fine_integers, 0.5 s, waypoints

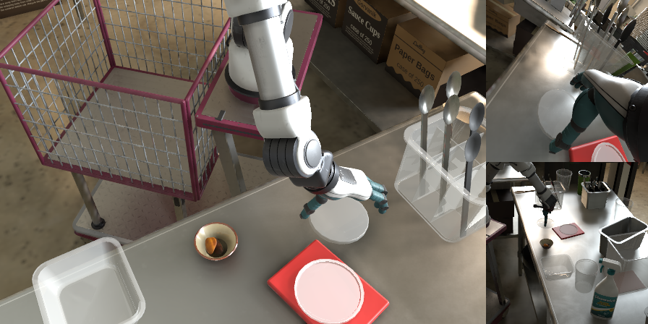R 522 -452 31, 2 1 -100, 87 50 2, 96, tips 15 -24 116, 21 118 117, 4 119 118, -13 119 114. Camera 490 -1005 775, -18 62 -76, 96 28 0
52205,-45184,3082,15726,27071,265,9600,1481,-2394,11614,2067,11830,11669,391,11885,11800,-1265,11946,11418

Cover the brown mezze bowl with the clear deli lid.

52213,-45266,1163,15593,27120,251,9600,1390,-2454,11535,2084,11884,11705,396,11890,11794,-1259,11951,11412
